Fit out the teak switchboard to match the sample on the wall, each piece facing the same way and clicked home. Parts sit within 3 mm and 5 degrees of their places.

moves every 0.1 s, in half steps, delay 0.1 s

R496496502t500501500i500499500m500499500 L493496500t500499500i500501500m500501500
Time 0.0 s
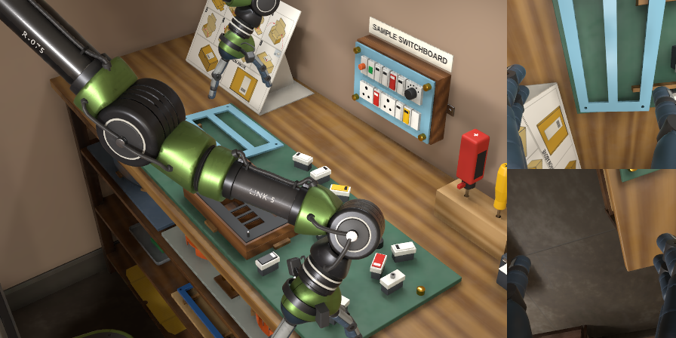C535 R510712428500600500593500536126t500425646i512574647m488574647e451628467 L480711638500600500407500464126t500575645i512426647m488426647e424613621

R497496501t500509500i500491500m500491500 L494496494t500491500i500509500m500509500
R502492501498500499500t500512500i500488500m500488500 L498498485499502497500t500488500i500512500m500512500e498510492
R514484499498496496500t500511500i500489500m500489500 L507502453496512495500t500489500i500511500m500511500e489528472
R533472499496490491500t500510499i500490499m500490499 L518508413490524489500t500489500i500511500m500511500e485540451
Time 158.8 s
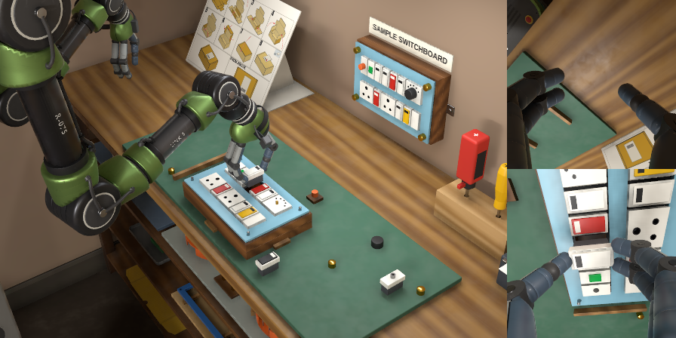C535 R487722562500600499416499446039t500472645i512528647m488528646e414682491 L407707665500600500523500597056t500537646i512464646m488464647e354682584

R499522497
R499518497
R498512499
hold
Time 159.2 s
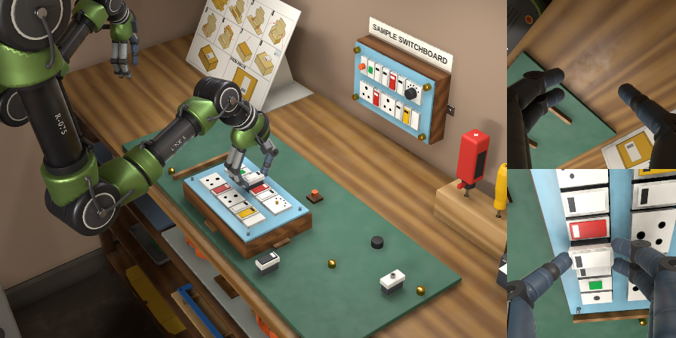C535 R487726562500600498416499446039t500472645i512528647m488528646e414682491 L407707665500600500523500597056t500537646i512464646m488464647e354682584

hold
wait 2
R499502497t500525491i500478493m500478493
R499506497t500529489i500475492m500475492
R499510497
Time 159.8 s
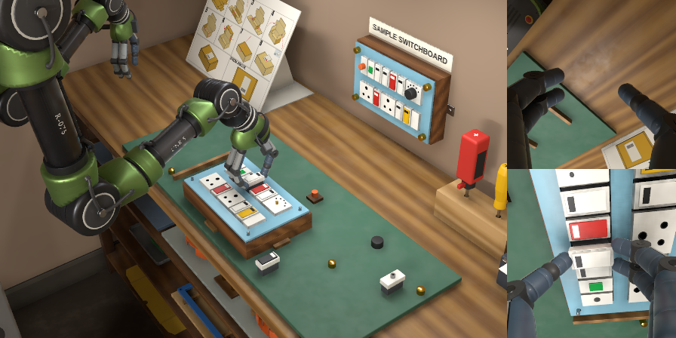C535 R487726562500600498416499446039t500472645i512528646m488528646e414682490 L407707665500600500523500597056t500537646i512464646m488464647e354682584

R498512499t500522492i500481494m500481494
Rt500508498i500493499m500494499
R499510497t500499500i500501500m500501500
R499508497t500498500i500502500m500502500
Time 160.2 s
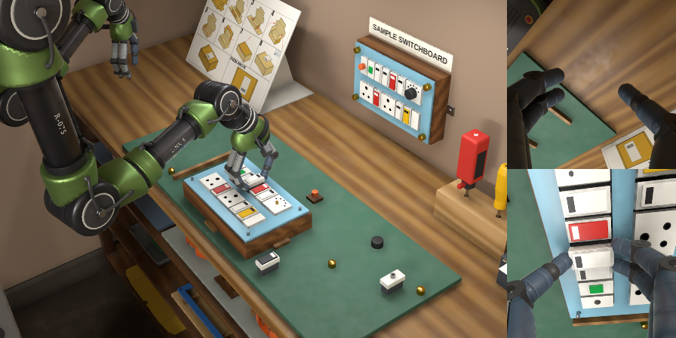C535 R487727562500600498416499446039t500472645i512528646m488528646e414682490 L407707665500600500523500597056t500537646i512464646m488464647e354682584

R499502497t500497500i500503500m500503500
R498482499t500496500i500504500m500504500
R495462497t500493501i500506500m500506500
R483458490501500503500t500495501m500504500
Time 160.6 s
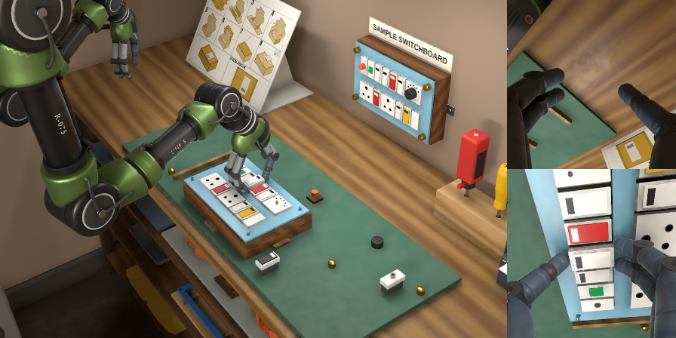C535 R487728562500600498416499446046t500468645i512531647m488532646e414682490 L407707665500600500523500597056t500537646i512464646m488464647e354682584

R468466479499500506500i500503500m500503500
R456482471497500510500
R455492470497500510500
R467508478
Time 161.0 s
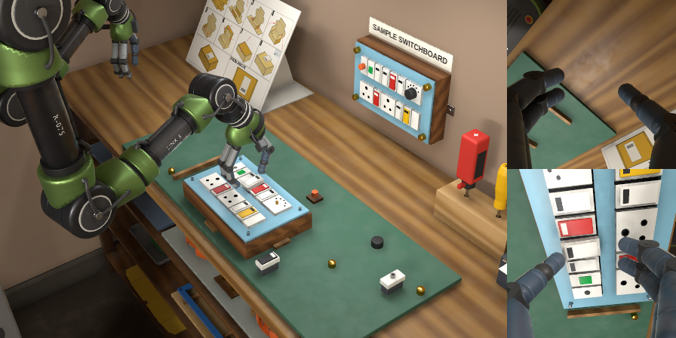C535 R483722559497600498416496447055t500463646i512536647m488536646e411682488 L407707665500600500523500597056t500537646i512464646m488464647e354682584

R480522486
R493532496499500502500
R497536498
R498530496t500499500
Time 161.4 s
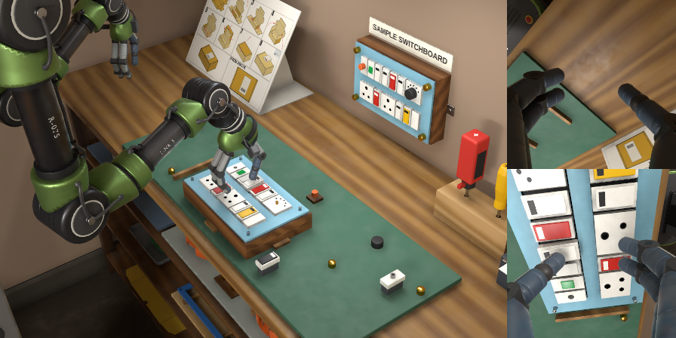C535 R480724557495600497416494447055t500464645i512536647m488536646e410682486 L407707665500600500523500597056t500537646i512464646m488464647e354682584

R496526495
hold
hold
R498500496t500503501i500496500m500496500
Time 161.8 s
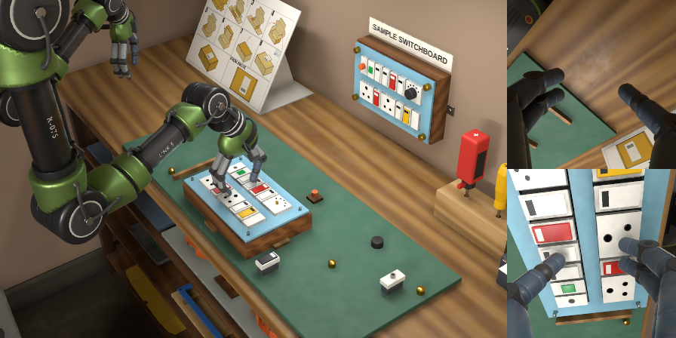C535 R480726557496600498416496447055t500464644i512536647m488536646e410682486 L406707665500600500523500597056t500537646i512464646m488464647e354682584

R502486497497502505500t500511501i500488500m500488500
R523482500498508503500i500488500
R554484504498518499500t500512500i500488500m500488500
R594490510499530497500t500503499i500497499m500498499
